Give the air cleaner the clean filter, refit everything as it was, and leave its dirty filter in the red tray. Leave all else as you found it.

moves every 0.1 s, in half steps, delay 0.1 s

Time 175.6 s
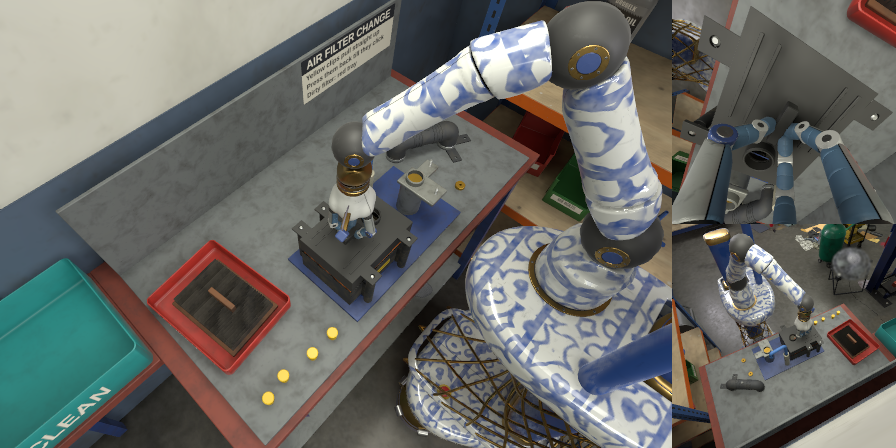C558 R511688363501600499428501569006t500482646i504505646m493506643e575577359

R500510500
R500510500t499525485i485478484m520487484
hold
hold
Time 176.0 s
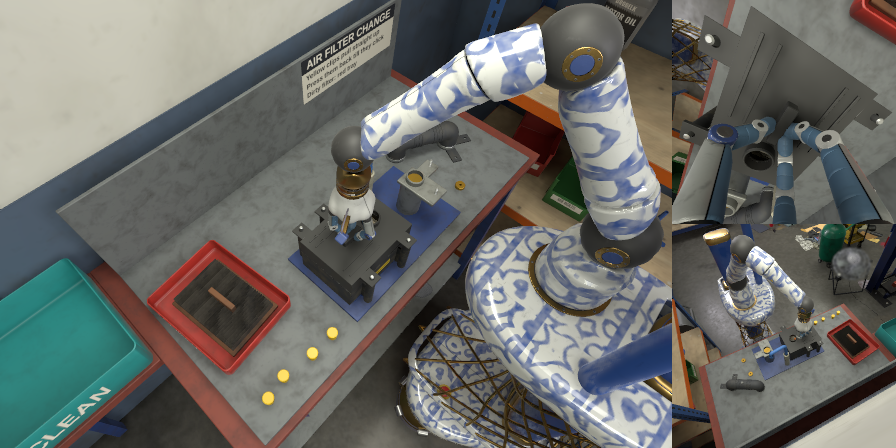C558 R511690363501600499428501569006t500482646i504505646m494506643e574577360

hold
R500502500t500513493i491491493m510493493
Rt500501500i499500500m501500500
Rt500499500i501500500m499500500
Rt500499500i502500500m499501500
Rt500498499i502500499m499501499
Rt500498500i502501500m498501500
Rt500491500i513506500m490504501
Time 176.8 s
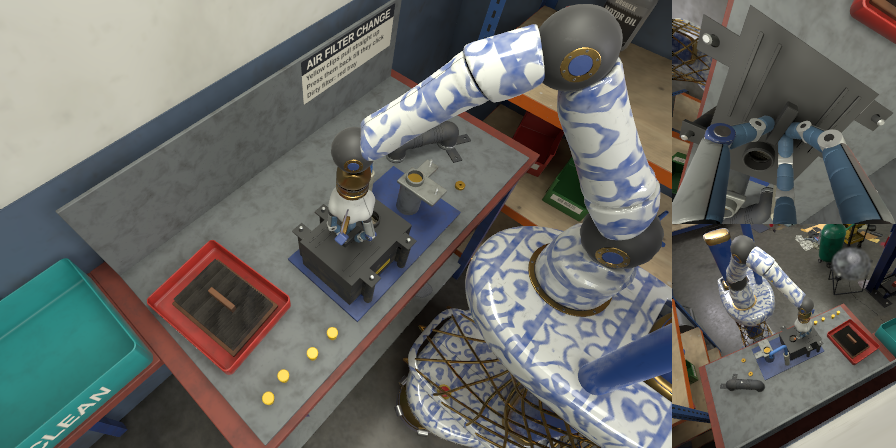C558 R511690363501600499428501569012t500478646i506507646m492507643e574578360

Rt500490501i521509500m487506503
Rt500493501i517507501m488505503
Rt500499500i509503501m492504502
Rt500503500
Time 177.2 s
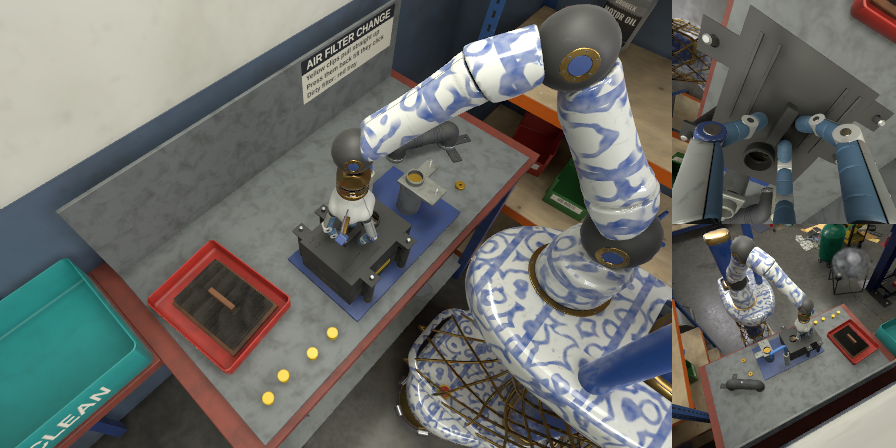C558 R511691363501600499428501569039t500469647i524514646m480513646e574578360

Rm497501501
R500488500
R501470499
R498456493500496500500t500501500i499499500m501499500
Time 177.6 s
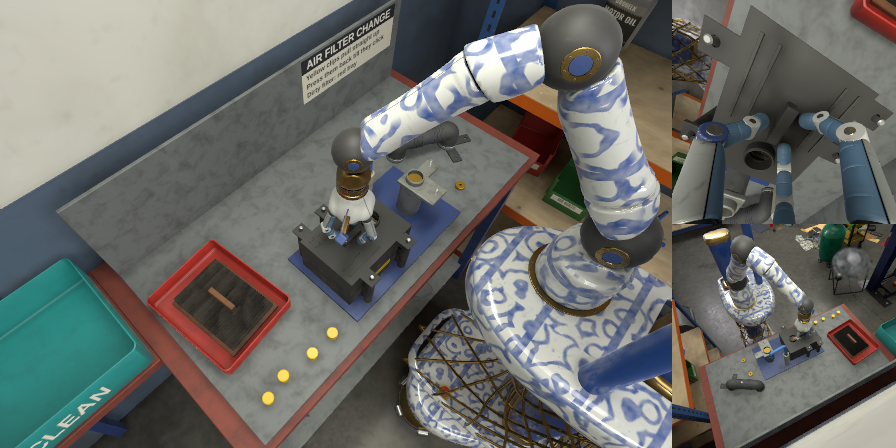C558 R511689363501600499428502569039t500472647i524514647m476514647e576576359

R489448482500486500500t500507498i491495497m509495497
R480458465500478500500t500502500i498499500m502499500
R474482449500472500500t500506498i492495497m508495497
R465504435500470500500t500498501i502501501m498501501
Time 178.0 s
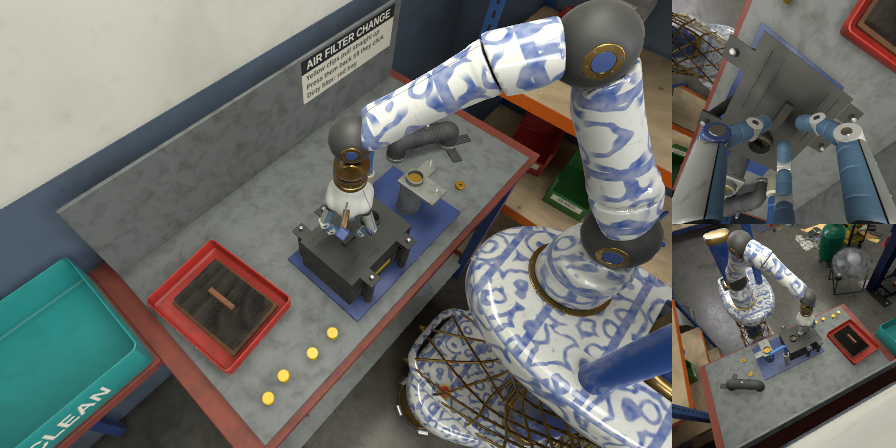C558 R508679357501600500420501560030t500476646i520511646m480511646e576575356

R459520424500468500500
R456528418499468501500
R453534415500468503500
R454536414500470503500
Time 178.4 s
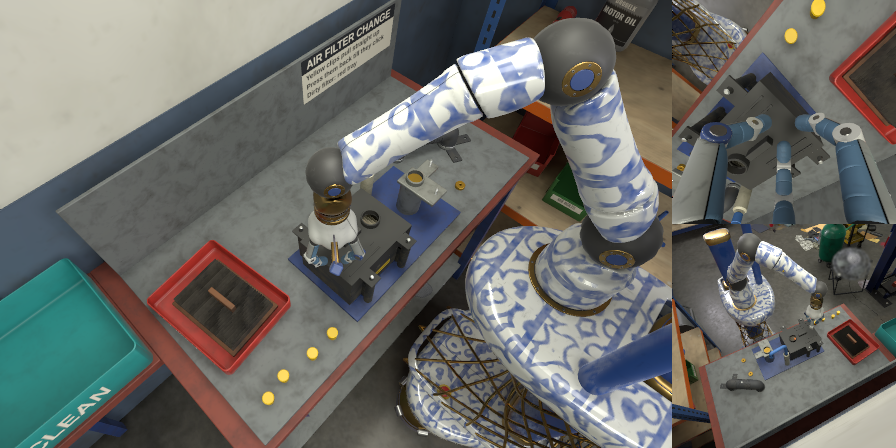C558 R499684340501600500408501539032t500475646i521512646m479512646e566581352

R454536414500472500500m499501500e447542478
R454534414500470500500e447548475
R455534417500470503500
R456536415500472503500
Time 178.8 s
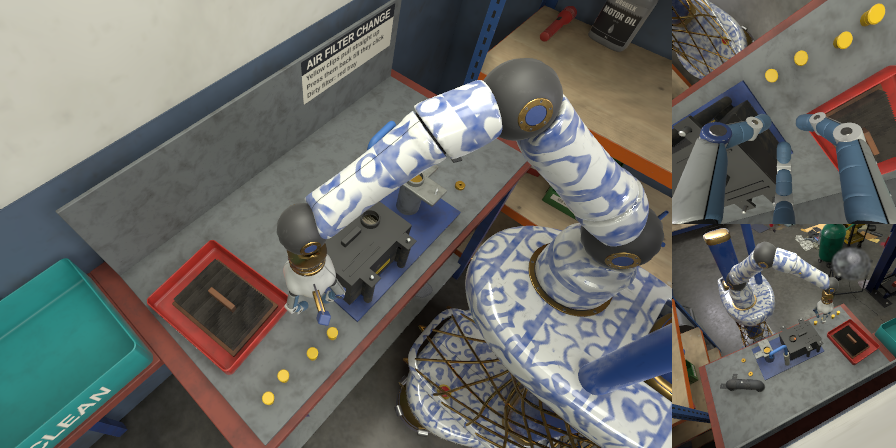C558 R490692321501600500401501517034t500475647i521512646m479513646e554591346

R456536412500470503500
R454536414500470503500
R456534415500472503500
R457534417499472501500
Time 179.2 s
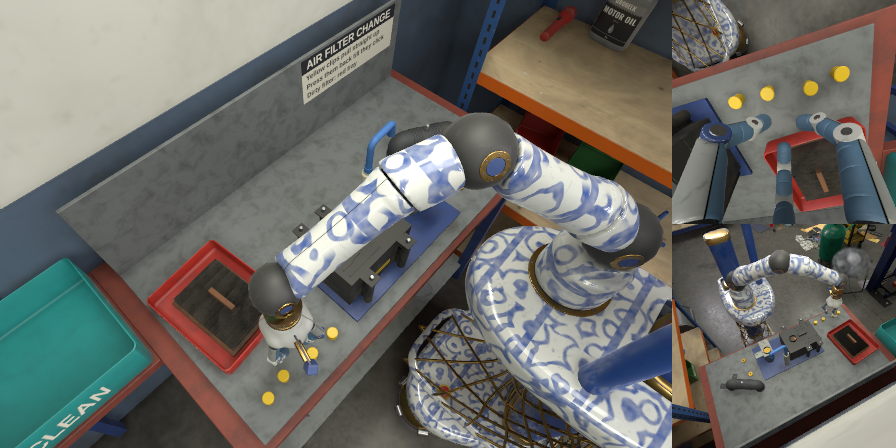C558 R480700302500600500400500495034t500475647i521512646m478513646e544605334

R457532419499472501500
R465528432500476503500
R474520451500482503500
R483510471500490503500
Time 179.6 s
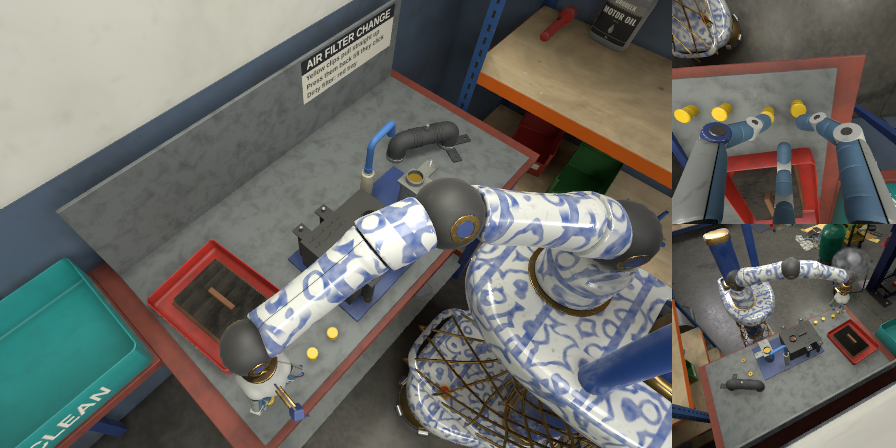C558 R472707285500600500403500476034t500475647i521512646m478513646e539620322

R491504486499496501500
hold
hold
hold
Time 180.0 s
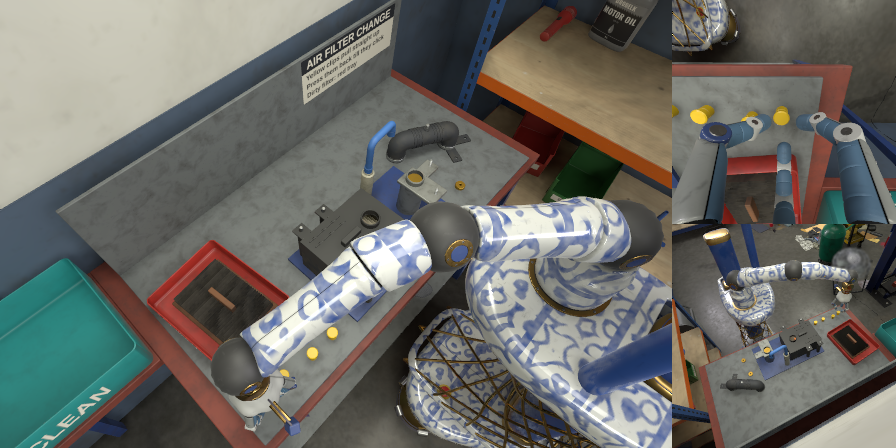C558 R470708283499600500404499473034t500475647i521512646m478513646e539622321

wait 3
R500500500
hold
hold
R502514504
R502528507
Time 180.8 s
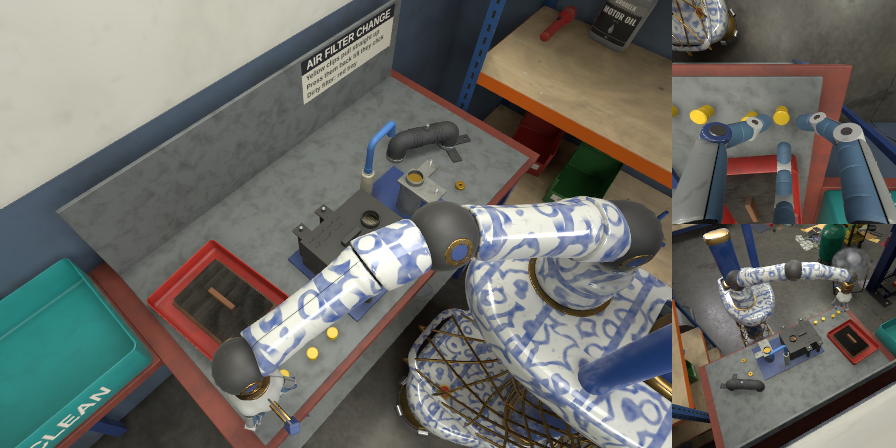C558 R470709283499600500404499473034t500475647i521512646m478513646e538622321

R502536504497500500500
R501536501
R501532501
R501528501
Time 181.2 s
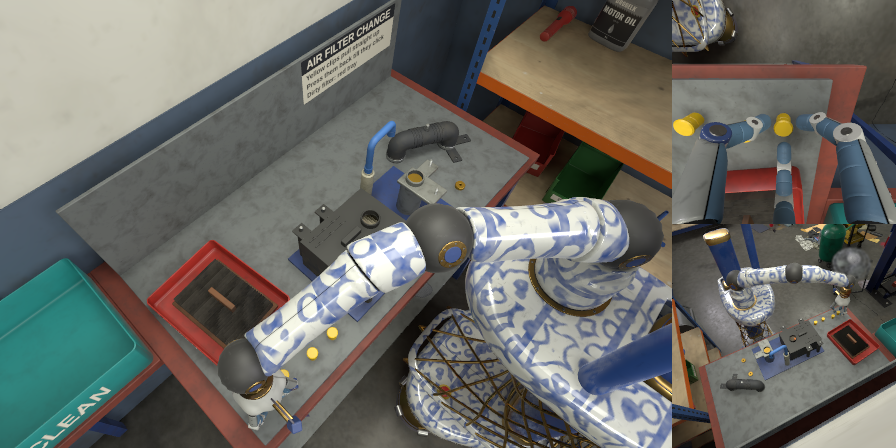C558 R470717284499600498404499473034t500475647i521512646m478513646e537626322

R500516500
R500504500
hold
Rt500503500i498499500m502499500
Rt500505500i496498500m504498500
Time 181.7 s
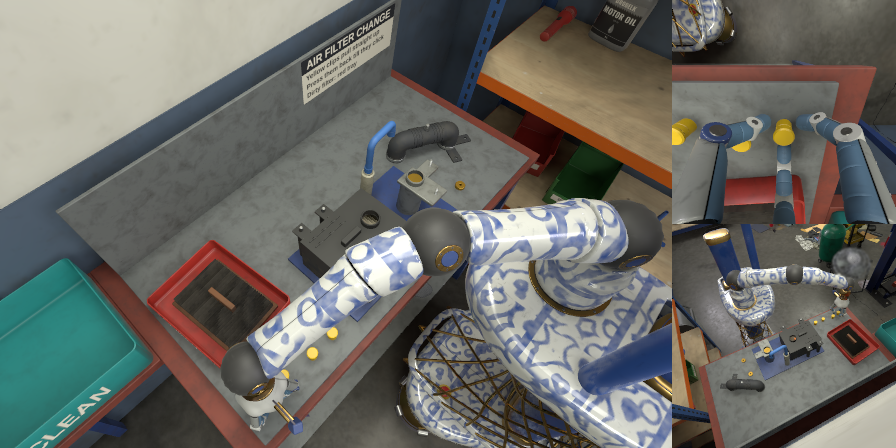C558 R470719284499600498404499473034t500475647i521512646m478513646e537627322

Rt500505500
Rt500505500i496498500m504498500
Rt500505500i496498500m504497500
Rt500505500i496498500m504497500
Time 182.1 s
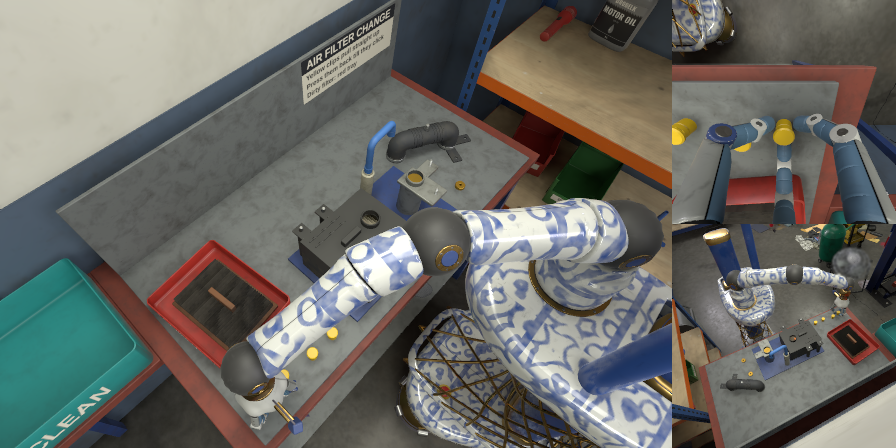C558 R470719284499600498404499473023t500481647i517510646m482511646e537627322

Rt500505500i496498500m504497500
Rt500505500i496498500m504498500
Rt500503498i497498498m504498498
Rt500507496i490494494m510494494
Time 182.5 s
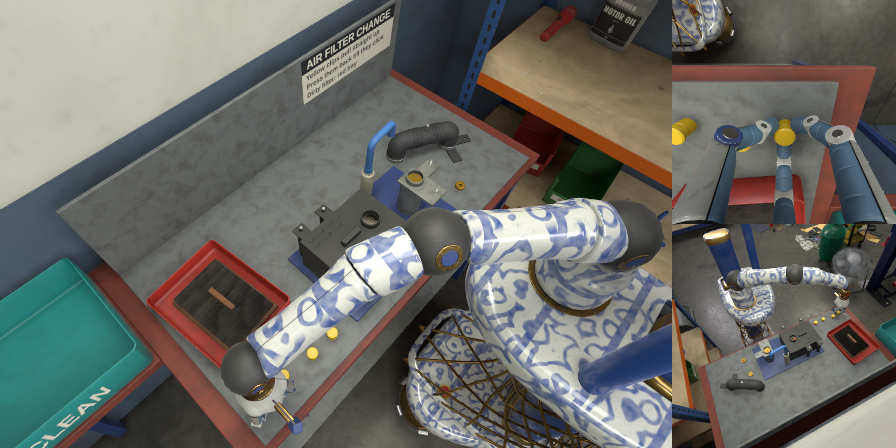C558 R470719284499600498404499473017t500485647i515509647m485509647e537627322

Rt500512493i484490490m516490490
Rt500513493i483490490m517490490
hold
Ri483492491
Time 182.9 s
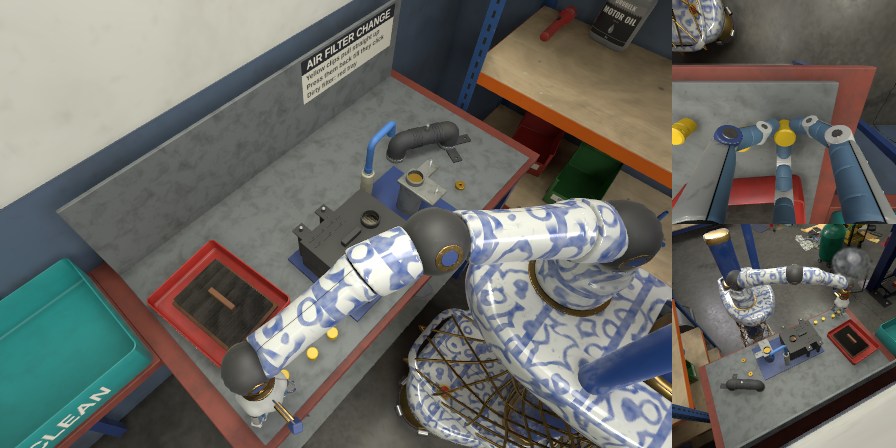C558 R470719284499600498404499473014t500486646i514507646m486508646e537627322

hold
hold
R500476503
R502454510
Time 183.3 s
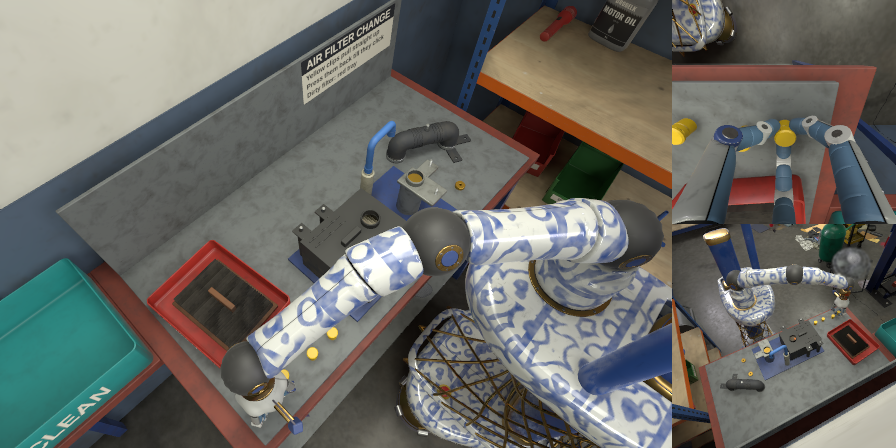C558 R470718284499600499404499473014t500486646i514508646m486507646e537626322

R510440534
R516436559
R523442578e521430566
R526454590501500499500e524440571
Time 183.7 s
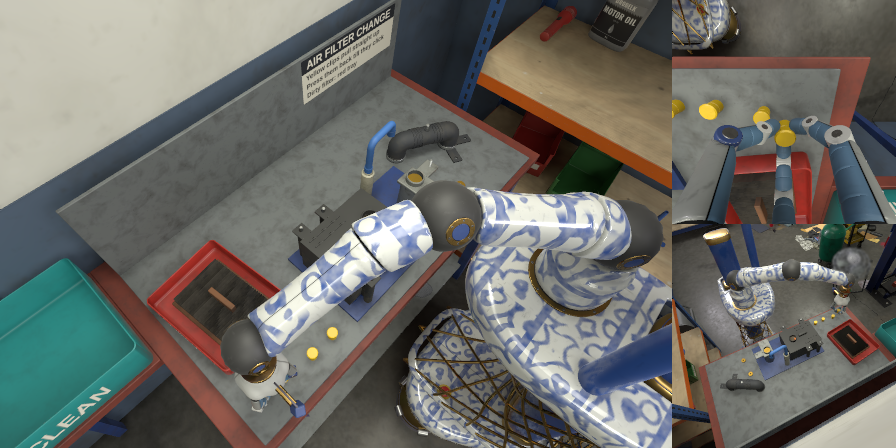C558 R472705293498600498404498473014t500486646i513508646m486507646e541612332

R526464595
R528468597
R528468597
R528468597
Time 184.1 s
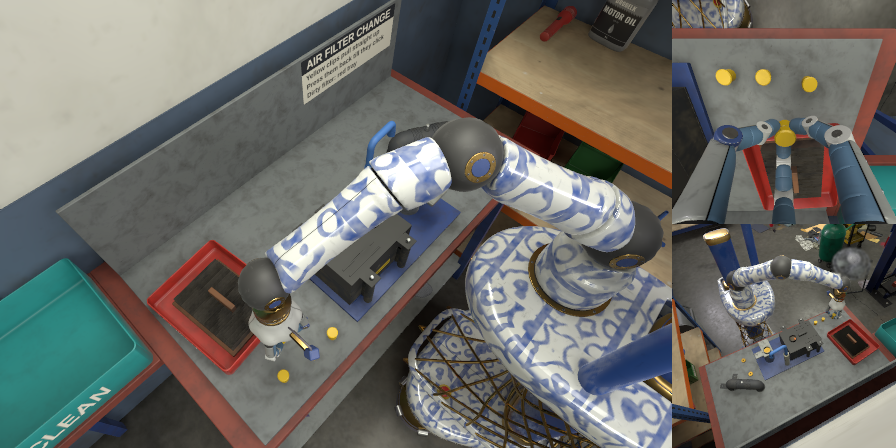C558 R478697313498600499404498472014t500486646i513508646m486507646e548600346

R529470595
R529470595
R528470597
R528470597i483491490m517492490
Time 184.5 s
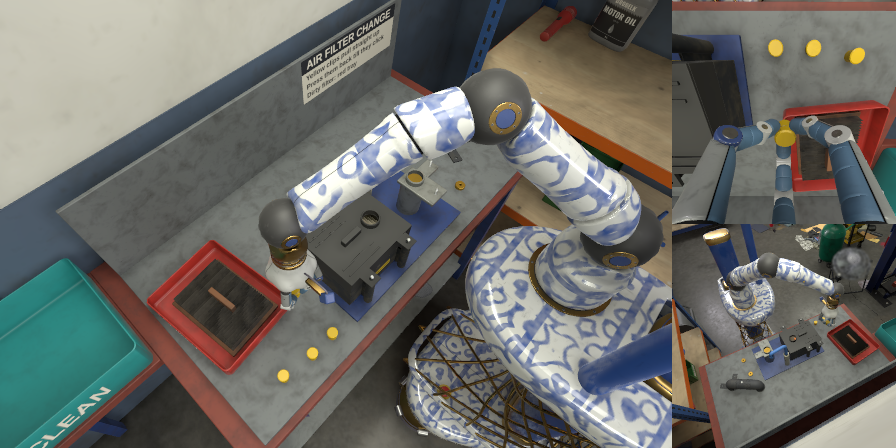C558 R484691335498600499404498472014t500486646i513508646m486507646e557592357

R527470594
R527470594e538484547
R528472597500500497500e537488545
R528472597
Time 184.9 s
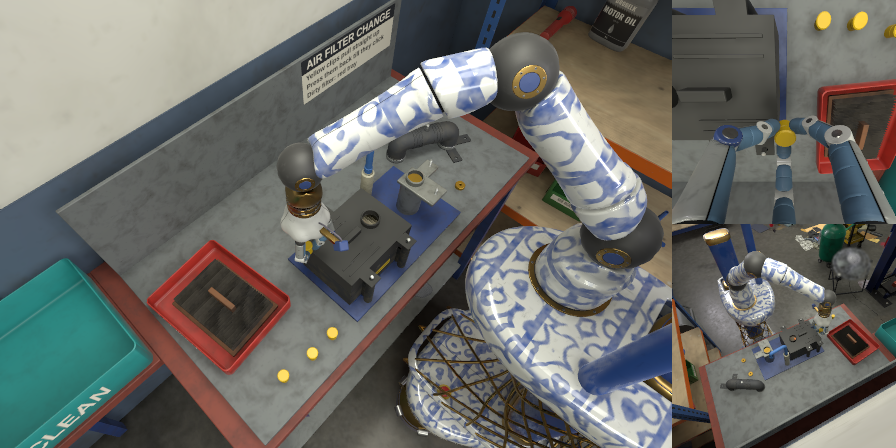C558 R490684356498600500404498472014t500486645i514508646m487508646e565588367

R527480594
R526490587
R518504563
R511516535
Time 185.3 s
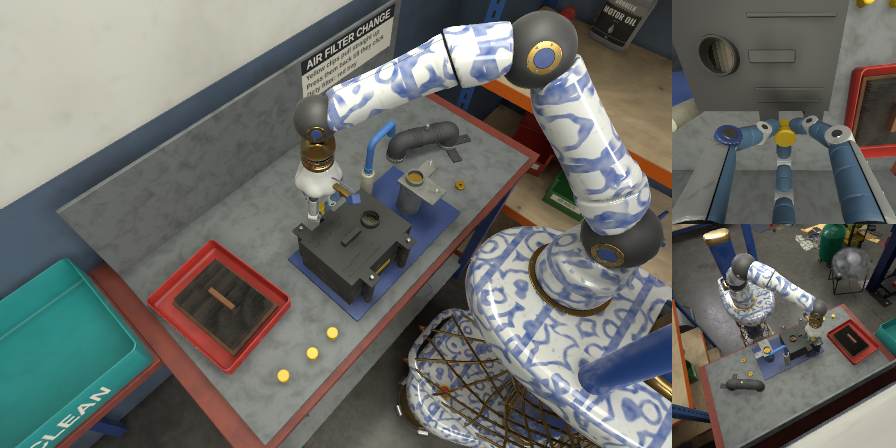C558 R495681376499600500404499472014t500486645i514508646m487508646e571587374

R505516515
hold
hold
hold
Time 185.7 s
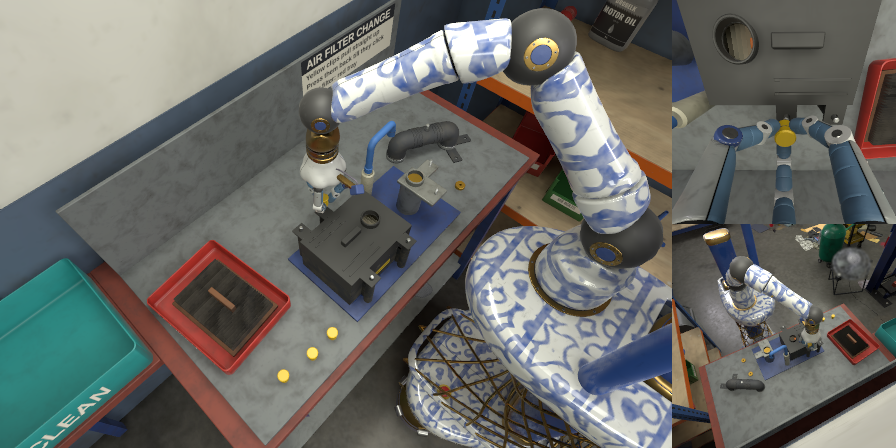C558 R496684379499600500404499472014t500486645i514508646m487508646e571588375

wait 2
R500510500
R499520499499500501500
R499524499
R500522500t500511495i482492490m517492490
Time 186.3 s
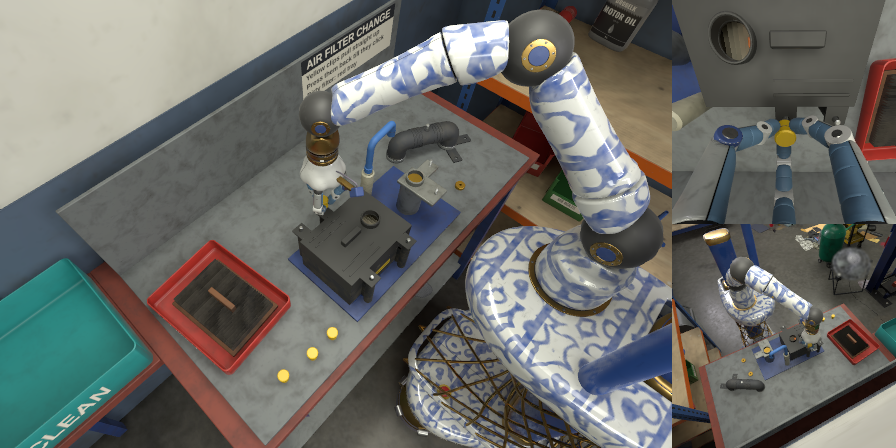C558 R496686379499600499404498472014t500486645i514508646m487508646e570589375

R500512500
R501504499
hold
hold
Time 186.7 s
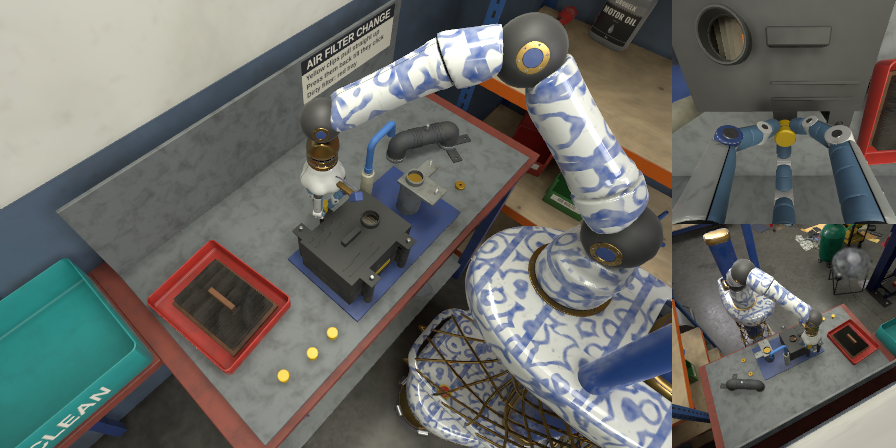C558 R496689378498600499404498472014t500486646i514508646m487508646e569589376

R500508500t500514493i479490487m521490487
R500516500t500522486i469484476m530485477
R500520500t500525484i467483473m533483474
R500524500i467483473
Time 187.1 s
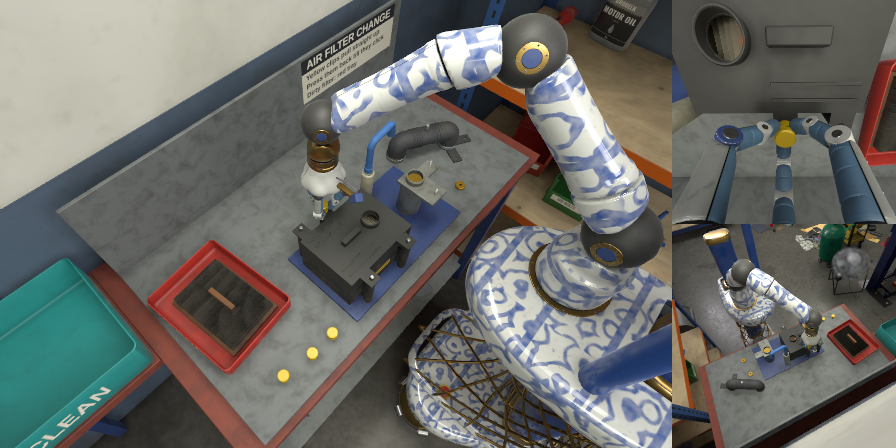C558 R496690379498600499404498472012t500487645i513508645m487507645e569590376

Rt500525484i468481474m531483475
Ri469481475
R499520499
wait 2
R499512499
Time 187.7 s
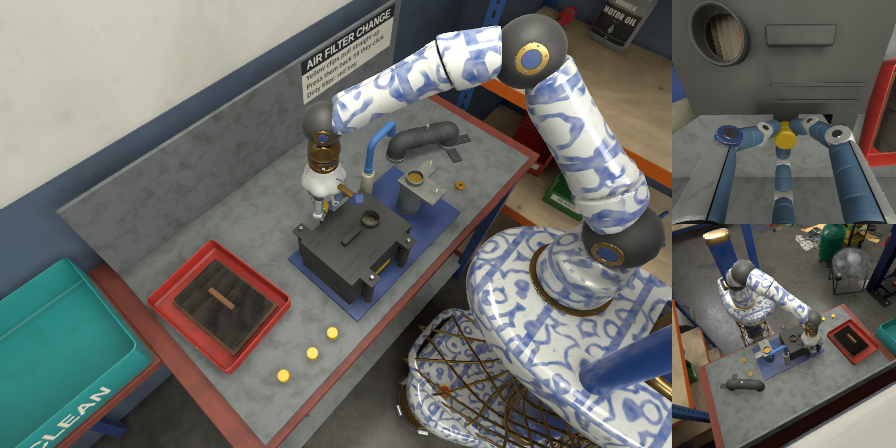C558 R496691379498600499404498472011t500488645i513508645m487506644e569590376

R499504499
R499498499
R499492499
hold
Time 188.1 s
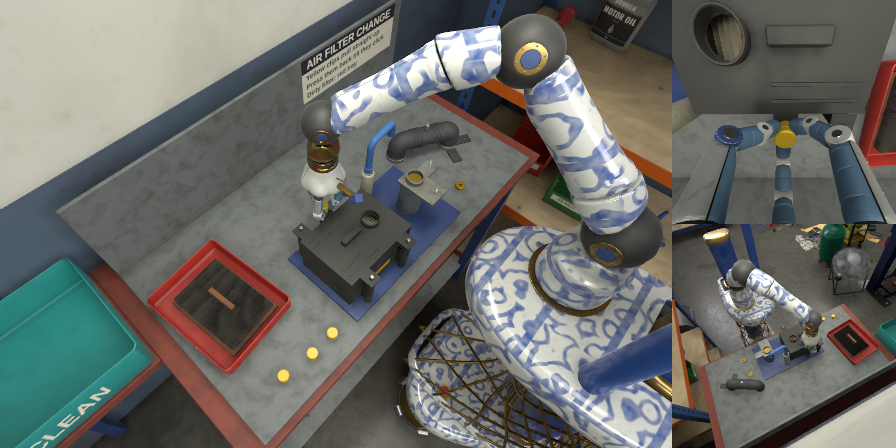C558 R496690379499600499404498472012t500487645i513507645m487506644e569590376

hold
Rt500520488i475486482m525487483
Rt500507496i491495495m509495495
Rt500499500i500500501m499500500
R500494500t500499500i501501500m499500500
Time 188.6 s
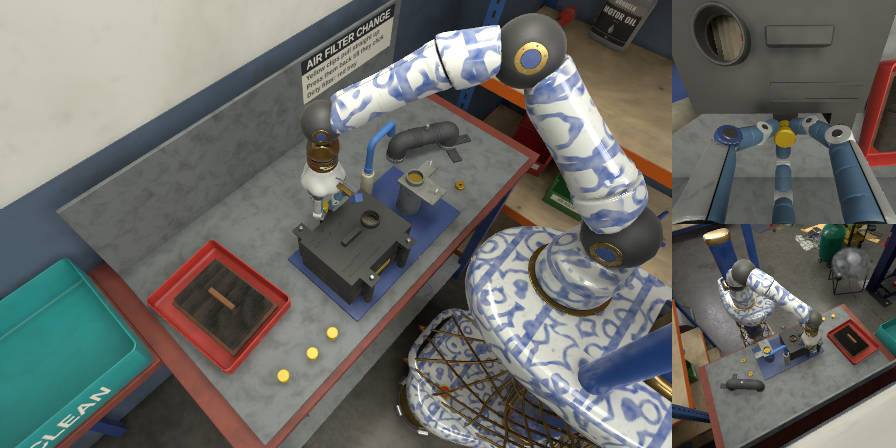C558 R496690378498600499404498472015t500485646i514507646m486506645e569590376

Rt500499500i501501500m499501500
Rt500499499i501501499m499501499
Rt500494499i504503499m496503499
Rt500491500i506504500m494505500
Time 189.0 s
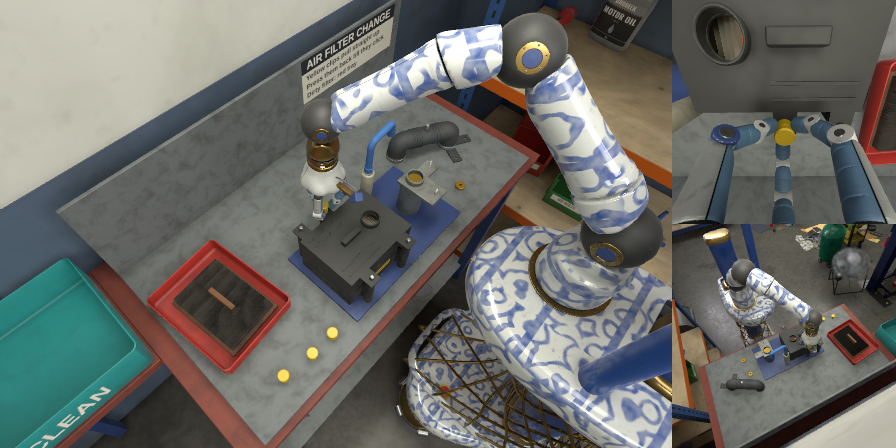C558 R496689378498600499404498472020t500482645i516509645m484508645e569590375

Rt500493501m495504502
Ri503502501
R500496500
R500480500
